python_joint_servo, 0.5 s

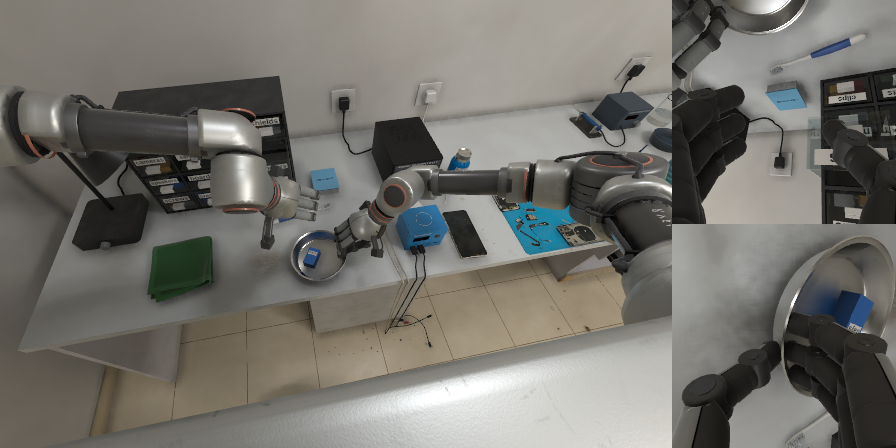R joints 64 42 -99 89 -85 43 128, 498 -109 41, 0 49 -87, 0 87 49, 0, tips 0 -9 145, 23 9 147, 0 6 146, -23 10 146. L joints 96 23 -108 109 -125 58 166, 539 5 205, 49 -28 -82, 43 90 -5, 60, tips 0 40 145, 23 -38 146, 0 -38 147, -23 -37 146. Torso joints 736. Camera 121 -14 705, 57 -10 -82, -18 -98 0
right.servo_j([1.124, 0.724, -1.721, 1.548, -1.487, 0.759, 2.234])
right.gripper.move(0.000)
right.move_thumb(0.000, -0.009, 0.145)
right.move_index(0.023, 0.009, 0.147)
right.move_middle(0.000, 0.006, 0.146)
right.move_ring(-0.023, 0.010, 0.146)
left.servo_j([1.667, 0.393, -1.888, 1.907, -2.174, 1.006, 2.902])
left.gripper.move(0.060)
left.move_thumb(0.000, 0.040, 0.145)
left.move_index(0.023, -0.038, 0.146)
left.move_middle(0.000, -0.038, 0.147)
left.move_ring(-0.023, -0.037, 0.146)
torso.move(0.736)

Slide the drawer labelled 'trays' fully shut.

right.servo_j([1.153, 0.683, -1.766, 1.525, -1.545, 0.775, 2.306])
right.move_thumb(0.000, -0.011, 0.144)
right.move_index(0.023, 0.010, 0.146)
right.move_middle(0.000, 0.007, 0.146)
right.move_ring(-0.023, 0.010, 0.145)
left.servo_j([1.544, 0.452, -1.769, 1.970, -2.447, 1.110, 2.931])
left.move_thumb(0.000, 0.039, 0.145)
left.move_index(0.023, -0.037, 0.147)
torso.move(0.738)
